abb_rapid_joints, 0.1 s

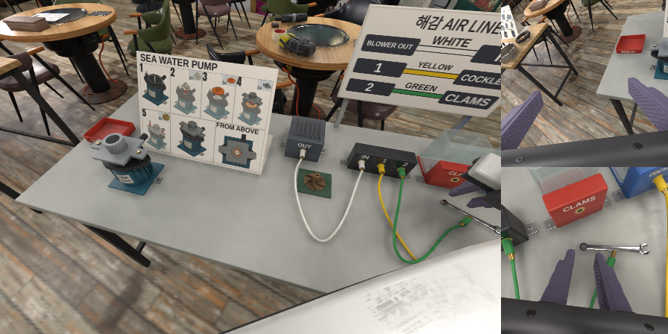R joints 107 129 -114 130 -130 74 72, 251 -598 81, 27 -39 -88, -89 -45 -7, 30. L joints -26 59 83 139 -100 91 3, 361 470 366, 85 11 -51, -4 -96 -27, 128. Torso joints 376. Base. Head -17 50. Camera 143 -22 520, 61 -18 -77, -29 -96 0
T_ROB_R: MoveAbsJ [106.6,128.5,-113.8,129.6,-129.8,74.5,71.6], vmax, fine, tool0;
T_ROB_R: g_MoveTo 29.5;
T_ROB_L: MoveAbsJ [-26.3,58.5,82.6,139.4,-100.2,91.3,3.2], vmax, fine, tool0;
T_ROB_L: g_MoveTo 128.0;
Set_torso [376.1];
Set_base [0.0,0.0,0.0];
Set_head [-16.7,50.4];

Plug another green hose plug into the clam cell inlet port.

T_ROB_R: MoveAbsJ [106.1,129.5,-120.0,133.1,-143.2,79.4,85.3], vmax, fine, tool0;
T_ROB_L: MoveAbsJ [-26.3,58.5,82.5,139.4,-100.3,91.3,3.2], vmax, fine, tool0;
Set_base [-0.1,0.0,0.0];
